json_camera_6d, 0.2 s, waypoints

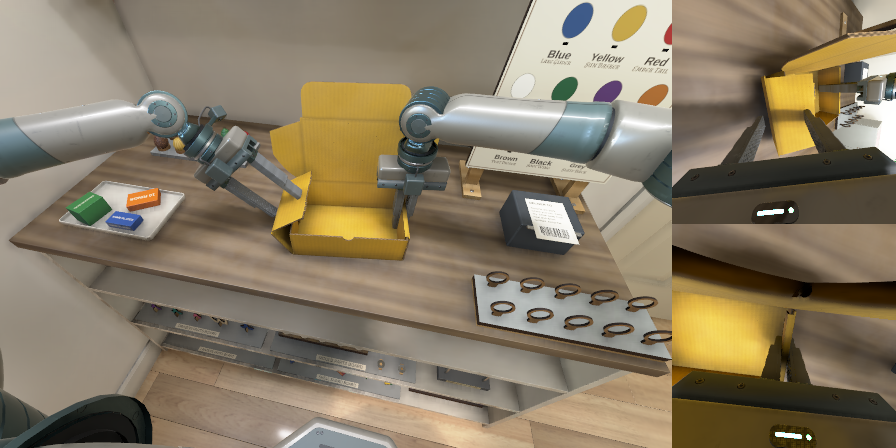R 145 -5 672, 0 67 75, 100 5 -5, 9. L -113 -48 629, 68 52 52, 73 -42 -54, 73. Base. Head 13 48. Camera 523, 0 -66 -75
{"right": {"position": [0.145, -0.005, 0.672], "rotation": [0.068, -0.745, 0.664, 0.998, 0.051, -0.045], "gripper": 0.009}, "left": {"position": [-0.113, -0.048, 0.629], "rotation": [0.062, -0.746, 0.664, 0.727, -0.422, -0.541], "gripper": 0.073}, "base": [0.000, 0.000, 0.000], "head": [0.227, 0.839]}

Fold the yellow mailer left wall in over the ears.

{"right": {"position": [0.145, -0.005, 0.672], "rotation": [0.069, -0.745, 0.664, 0.998, 0.052, -0.045], "gripper": 0.008}, "left": {"position": [-0.074, -0.037, 0.639], "rotation": [0.062, -0.746, 0.664, 0.805, -0.356, -0.475], "gripper": 0.064}, "base": [0.000, 0.000, 0.000], "head": [0.226, 0.839]}
